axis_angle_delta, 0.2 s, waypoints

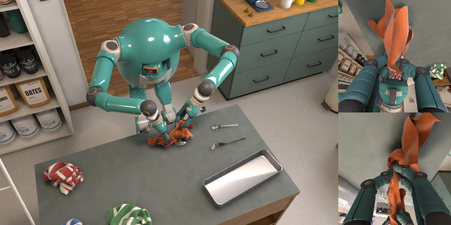R 615 -81 916, 12 33 -94, -99 -1 -13, 0, tips 0 -7 146, 12 4 147, -12 3 146. L 602 -20 978, 3 -53 -85, 100 0 3, 0, tips 0 7 144, 12 -1 147, -12 -2 147. Base. Camera 1437 -341 2101, -62 20 -76, 32 95 -1

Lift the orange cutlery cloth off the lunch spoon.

right position: 0.8 -1.8 0.0; rotation: -0.90 -0.35 -0.25 0.1; thumb: 0.0 3.5 -2.5; index: 0.0 -2.8 -1.7; middle: 0.0 -2.3 -1.4
left position: 0.9 -1.9 0.1; rotation: 0.16 -0.99 0.04 0.7; thumb: 0.0 -3.0 -2.1; index: 0.0 2.5 -1.7; middle: 0.0 2.7 -1.7
base: 0.0 0.0 0.0
